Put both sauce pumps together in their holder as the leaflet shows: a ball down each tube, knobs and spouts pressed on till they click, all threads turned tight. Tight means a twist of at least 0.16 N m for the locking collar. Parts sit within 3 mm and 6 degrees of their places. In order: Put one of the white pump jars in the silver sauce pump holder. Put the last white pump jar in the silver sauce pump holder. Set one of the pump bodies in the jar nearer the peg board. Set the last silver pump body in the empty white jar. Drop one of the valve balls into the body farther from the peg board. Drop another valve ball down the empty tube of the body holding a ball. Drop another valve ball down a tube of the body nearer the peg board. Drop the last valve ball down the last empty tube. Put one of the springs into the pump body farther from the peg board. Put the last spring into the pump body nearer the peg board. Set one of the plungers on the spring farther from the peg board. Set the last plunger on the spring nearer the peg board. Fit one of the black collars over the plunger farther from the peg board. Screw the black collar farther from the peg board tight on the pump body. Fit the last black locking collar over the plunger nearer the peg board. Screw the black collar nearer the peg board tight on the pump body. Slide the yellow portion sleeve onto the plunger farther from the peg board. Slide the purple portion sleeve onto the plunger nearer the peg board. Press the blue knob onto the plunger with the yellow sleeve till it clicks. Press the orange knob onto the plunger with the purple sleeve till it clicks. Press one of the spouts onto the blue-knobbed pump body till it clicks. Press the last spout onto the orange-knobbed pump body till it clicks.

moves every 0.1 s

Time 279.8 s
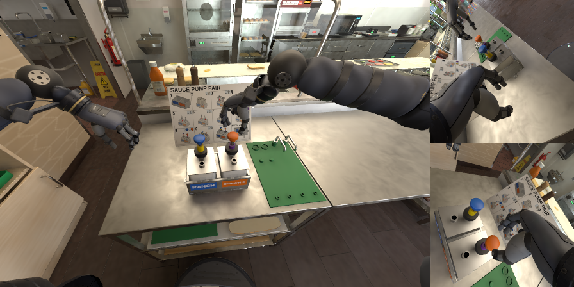C544 R516571344500600500427500569044t515517625i524577626m506576625r490540566l479539559e607531294 L426578331500600500400500496044t515483624i523424626m506423625r490460566l479461559e367546265

Rt500478500i498524500m499520501r498512541l501501526
Rt500475498i498523498m498524500r497546554l497524546
Rt501481497i498514498m498521499r497565542l492558540
Ri499507498r499555516l491561519
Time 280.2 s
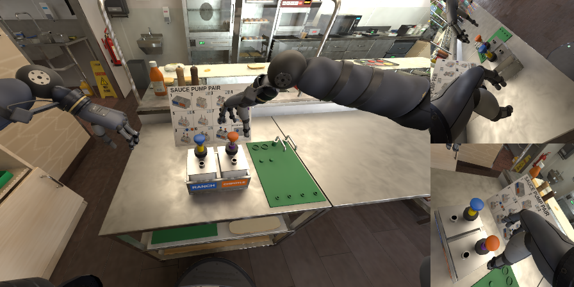C544 R516571344500600500427500569095t515492624i522603625m504600626r487577622l476560605e607531294 L426578331500600500400500496044t515483624i523424626m506423625r490460566l479461559e367546265

Rm500506499r501525500l496538500
Rr500510498l500515495
Rr500505499l501505497
R501500500500501500500t500508502i500497501m500497500r500498500l501489504
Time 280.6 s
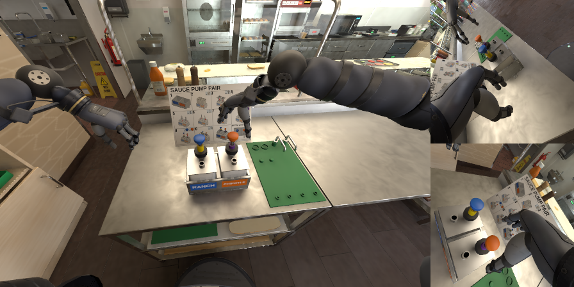C544 R516571344500600500427500569096t515488623i521604625m504606625r487605622l472600604e607531294 L426578331500600500400500496044t515483624i523424626m506423625r490460566l479461559e367546265

R508504504500505500500t500518502i500489501m500488500r500488500l500475505
R517508509500511500500i500489500
R527514515500518500500t499512500i500490499m500488500r500489500
R536519520500524500500t499510499i500492499m500488500r500489500
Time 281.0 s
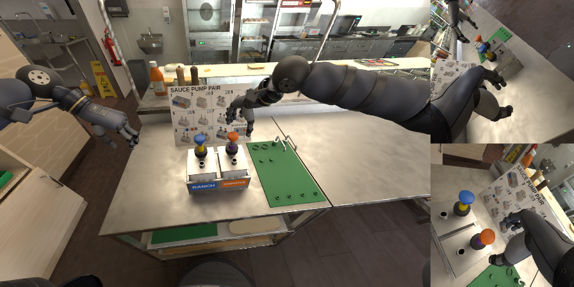C544 R524574348500600500440500580072t515505625i521592625m504594625r488593622l472576609e610532292 L426578331500600500400500496044t515483624i523424626m506423625r490460566l479461559e368546265

R541521522500528500500t500511500i500488500m500488500r500488500
R543522523500529500500t500512500i500487500m500488500r500488500
R543522524500529499500t500510500i500488500m500488500r500488500e508505494
R543522524500530499500t500501500i500499500m500499500r500495500l501503500e504504497
